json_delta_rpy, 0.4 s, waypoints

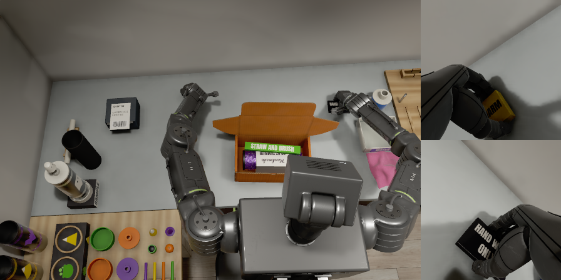R 636 -301 792, 0 0 -100, 100 2 0, 52, tips 14 11 104, 17 78 107, 3 73 105, -10 73 102, -23 74 92. L 700 278 792, 0 0 -100, -94 -33 0, 40, tips 13 -9 105, 18 -62 105, 3 -61 105, -11 -61 102, -23 -57 92. Base. Camera -104 163 2113, 42 4 -91, -2 -100 -5

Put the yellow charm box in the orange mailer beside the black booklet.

{"right": {"position": {"x": 0.3, "y": 0.4, "z": 30.7}, "rotation": {"roll": 0.0, "pitch": 0.2, "yaw": 0.0}, "grip": 0.46, "thumb": {"thumb_x": -1.0, "thumb_y": 9.4, "thumb_z": -1.0}, "index": {"index_x": 0.2, "index_y": 1.4, "index_z": -0.9}, "middle": {"middle_x": -0.2, "middle_y": -9.2, "middle_z": -1.0}, "ring": {"ring_x": 0.0, "ring_y": -1.3, "ring_z": 0.0}, "little": {"little_x": -0.1, "little_y": 0.0, "little_z": 0.0}}, "left": {"position": {"x": 0.3, "y": -0.5, "z": 31.6}, "rotation": {"roll": 0.0, "pitch": 0.1, "yaw": 0.0}, "grip": 0.31, "thumb": {"thumb_x": -0.1, "thumb_y": -12.4, "thumb_z": -1.1}, "index": {"index_x": -0.2, "index_y": 7.0, "index_z": -1.1}, "middle": {"middle_x": 0.2, "middle_y": 5.6, "middle_z": -1.3}, "ring": {"ring_x": 0.1, "ring_y": 0.7, "ring_z": 0.5}, "little": {"little_x": 0.0, "little_y": 0.2, "little_z": 0.0}}, "base": {"forward": 0.0, "left": -0.1, "turn_left": 0.0}}
